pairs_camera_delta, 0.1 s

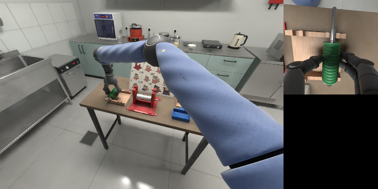R -243 -8 965, 0 77 64, -96 -18 21, 42, tips 0 -32 176, 15 32 178, -15 32 177. Base. Head 2 39. Camera 649, 0 -77 -63

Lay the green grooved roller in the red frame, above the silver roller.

position x=+0 y=-21 z=-18 rotation rx=-0.1 ry=-0.4 rz=-0.3 grip=-15 thumb thumb_x=+0 thumb_y=+28 thumb_z=-10 index index_x=+0 index_y=-23 index_z=-7 middle middle_x=+0 middle_y=-22 middle_z=-7 | base forward=+0 left=+0 turn_left=+0.0
